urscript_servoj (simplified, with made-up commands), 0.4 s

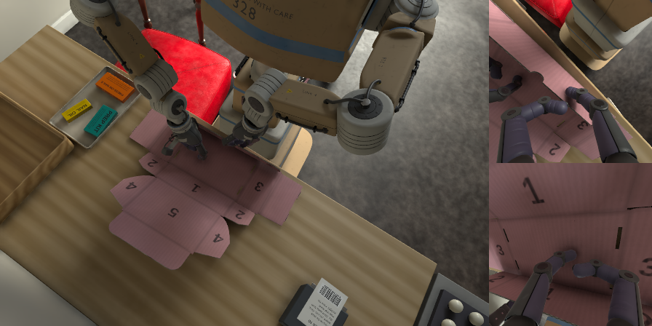R joints 91 10 -121 92 -41 1 -90, 373 -42 18, 1 32 -95, -14 -94 -32, 0, tips 0 1 145, 0 11 108. L joints 95 7 -110 110 -63 -4 145, 297 57 62, -1 -14 -99, -69 72 -10, 0, tips 0 0 146, 0 -11 108. Torso joints 511. Base. Camera 698 216 945, -37 -13 -92, -48 88 6
right: servoj([1.5923, 0.1669, -2.1065, 1.6010, -0.7116, 0.0192, -1.5660])
right: rq_move(255)
right: set_thumb([0.000, 0.001, 0.145])
right: set_index([0.000, 0.011, 0.108])
left: servoj([1.6500, 0.1185, -1.9130, 1.9114, -1.0923, -0.0717, 2.5240])
left: rq_move(255)
left: set_thumb([0.000, 0.000, 0.146])
left: set_index([0.000, -0.011, 0.108])
set_torso([0.511])
set_base([0.000, 0.000, 0.0000])

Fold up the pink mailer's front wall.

right: servoj([1.5719, 0.1573, -2.1182, 1.5772, -0.7078, 0.0248, -1.5773])
right: set_thumb([0.000, -0.004, 0.149])
left: servoj([1.6379, 0.1443, -1.9322, 1.8614, -1.0570, -0.0775, 2.3855])
left: set_thumb([0.000, -0.004, 0.143])
left: set_index([0.000, -0.012, 0.109])
set_base([0.000, 0.000, -0.0002])
